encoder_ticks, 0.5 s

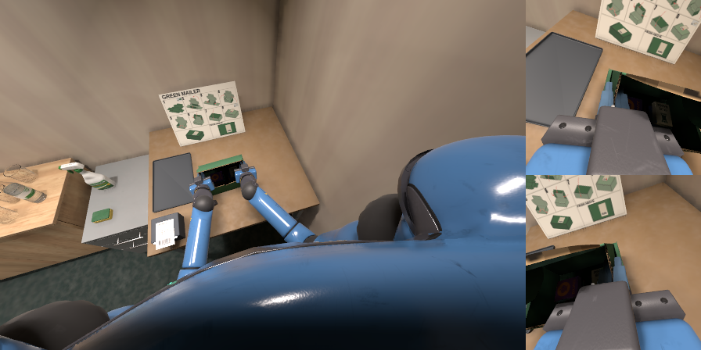R joints -27 -2 92 -42 -39 53, 584 -65 126, 89 -2 -45, -6 -100 -7, 6. L joints -16 -6 97 -33 -34 42, 581 141 129, 89 6 -45, 10 -99 6, 6. Torso joints 761. Base. Camera 92 -20 869, 47 -15 -87, -30 -95 0
1742,2028,3100,1567,1604,2657,6,1865,1976,3156,1671,1663,2525,6,761,0,0,2048

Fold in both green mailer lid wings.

1739,2001,3012,1232,1743,2946,32,1870,1948,3065,1307,1841,2846,0,761,0,0,2048
